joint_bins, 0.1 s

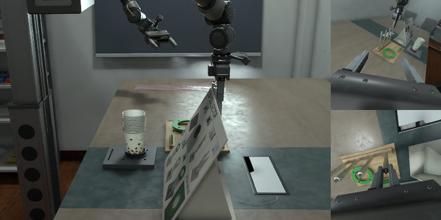R joints 84 12 -126 64 -54 9 -28, 597 -189 196, 0 0 -100, -7 -100 0, 15. L joints 53 74 -109 101 16 33 -127, 427 324 284, 40 -86 -31, -91 -42 2, 88. Torso joints 935. Base. Camera 352 -1556 625, 4 94 -33, 100 -4 -1

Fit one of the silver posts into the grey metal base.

131 129 129 132 126 128 129 0 128 128 128 128 128 128 128 204 128 128 128 128
